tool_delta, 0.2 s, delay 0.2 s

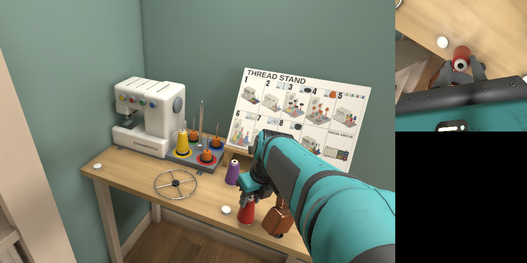R 177 549 528, -8 98 19, 92 0 38, 37. Base. Camera 632, 2 51 86, 100 -4 0

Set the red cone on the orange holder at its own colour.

R524499465500500500490 B500500500
